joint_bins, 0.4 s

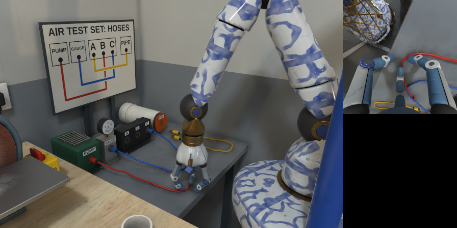R joints -32 23 14 137 -22 22 45, 291 208 19, 4 -3 -100, 94 35 2, 31, tips 0 -22 146, 19 19 147, -18 12 146. Torso joints 521. Base. Camera -264 608 506, 80 -48 -36, -51 -86 1

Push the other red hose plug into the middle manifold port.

151 99 147 139 151 128 103 53 128 129 129 129 123 127 131 126 128 128 128 128 128
